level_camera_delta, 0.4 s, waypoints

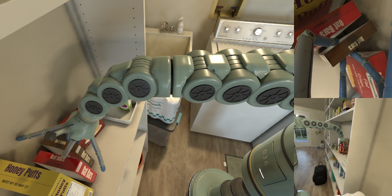R -284 497 196, -58 81 -11, 9 19 98, 31, tips 0 -24 192, 134 -44 169, 12 17 192, -12 17 192, -139 -45 165. Camera 676, -1 77 64, 100 1 0

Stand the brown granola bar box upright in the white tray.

R500500500500500500481t500535484i489504510m484478488r517476487l514504511
